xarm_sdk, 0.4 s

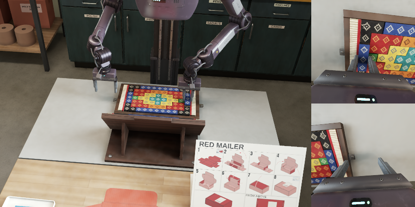R 197 -289 58, 0 0 -100, 0 -100 0, 91. L 194 136 34, 0 -1 -100, 0 -100 0, 29. Base. Camera 1619 49 1204, -76 -4 -65, -8 100 2
right.set_servo_cartesian([196.8, -289.3, 58.1, -179.9, -0.1, -0.2])
right.set_gripper_position(700)
left.set_servo_cartesian([194.4, 135.5, 33.6, 179.7, 0.3, 0.1])
left.set_gripper_position(224)
base.move(0.0, 0.0, 0.0)

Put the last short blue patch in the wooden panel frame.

right.set_servo_cartesian([196.4, -289.4, 58.8, -179.9, -0.1, -0.2])
left.set_servo_cartesian([193.9, 135.2, 27.4, 179.7, -0.2, 0.1])
left.set_gripper_position(340)
base.move(0.2, 0.0, 0.0)
